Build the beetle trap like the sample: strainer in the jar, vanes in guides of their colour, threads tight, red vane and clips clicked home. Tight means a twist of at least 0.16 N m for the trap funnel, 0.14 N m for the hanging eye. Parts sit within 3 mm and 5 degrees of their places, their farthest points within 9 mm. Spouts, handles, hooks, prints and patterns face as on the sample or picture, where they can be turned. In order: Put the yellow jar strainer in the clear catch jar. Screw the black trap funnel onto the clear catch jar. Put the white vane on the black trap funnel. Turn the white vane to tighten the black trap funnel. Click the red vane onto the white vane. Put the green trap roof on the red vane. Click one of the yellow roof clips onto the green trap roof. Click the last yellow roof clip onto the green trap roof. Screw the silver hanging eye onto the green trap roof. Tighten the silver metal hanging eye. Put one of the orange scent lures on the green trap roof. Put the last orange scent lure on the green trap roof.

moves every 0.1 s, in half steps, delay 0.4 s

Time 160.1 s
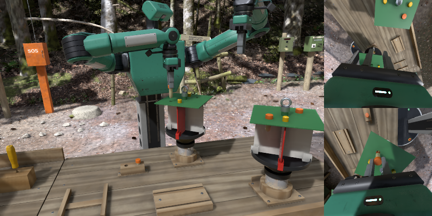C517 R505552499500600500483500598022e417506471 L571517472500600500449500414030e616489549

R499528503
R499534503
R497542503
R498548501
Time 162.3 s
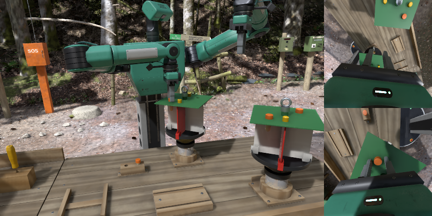C517 R505567499500600500483500598038e417514470 L571517472500600500449500414030e616489549

R421518437e412518520
R423536442500500500503
R428556453
R433570464
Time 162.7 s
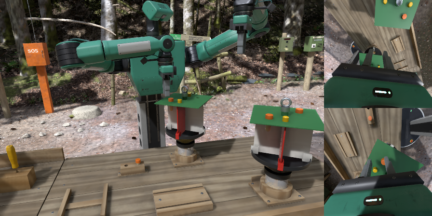C517 R498559492500600500483500598038e407512472 L571517472500600500449500414030e616489549

R444580477
R452588486
R458594495
R464598503e470538516
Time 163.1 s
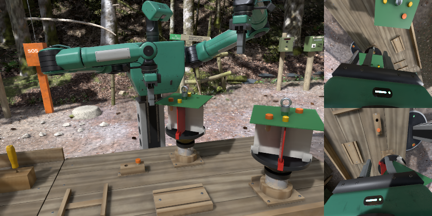C517 R481567479500600500483500598041e388518476 L571517472500600500449500414030e616489549

R474600510
R480598514
R482600519
R486598522
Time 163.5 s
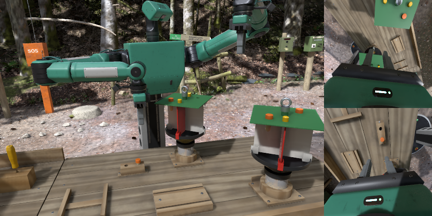C517 R470586474500600500483500598041e377528481 L571517472500600500449500414030e616489549

R490592522
R495582522e505534502
R497558517
R500534509
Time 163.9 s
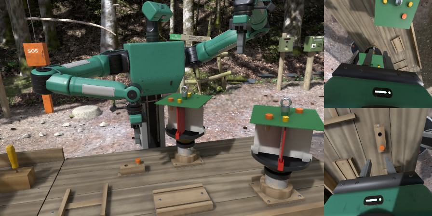C517 R465609477500600500483500598041e374538483 L571517472500600500449500414030e616489549

R500516504
R501506502
hold
hold
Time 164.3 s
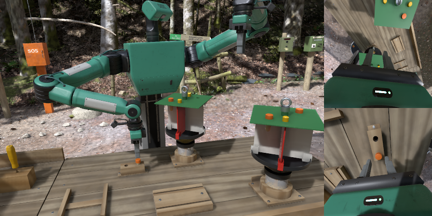C517 R464627480500600500483500599041e374545484 L571517472500600500449500414030e616489549

hold
R499508503
R501518502
R502524504
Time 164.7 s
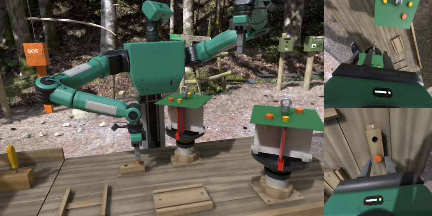C517 R464629481500600500483500599041e375547484 L571517472500600500449500414030e616489549

R502522504
R501512502497500499500
hold
R499498503
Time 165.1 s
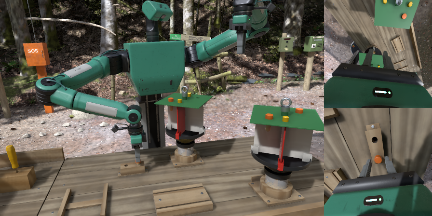C517 R464632481500600500483500599041e375548484 L571517472500600500449500414030e616489549

R499500503500500500460
hold
hold
hold
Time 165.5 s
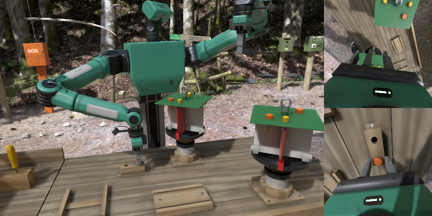C517 R464635481500600499483501599041e376549484 L571517472500600500449500414030e616489549

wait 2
R501484502
R501468502
R500448500
R503432497
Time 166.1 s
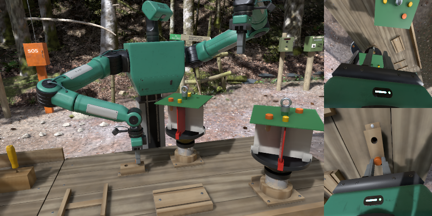C517 R464635481500600499483501599022e376550484 L571517472500600500449500414030e616489549

R516420482e508462488
R530414469e521458479
R540412462e537460475
R546410462
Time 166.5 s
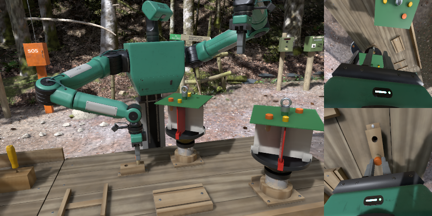C517 R464629481501600499483501599022e374547484 L571517472500600500449500414030e616489549

R547410463
R549410467
R550412471
R554412473
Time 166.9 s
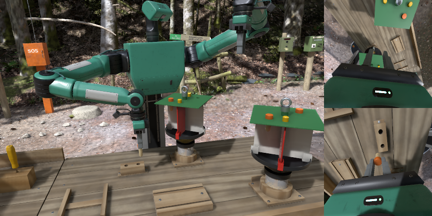C517 R470610475500600499483501598022e378538481 L571517472500600500449500414030e616489549

R556412479e556458479
R559412484e562454481
R562414492
R565416499
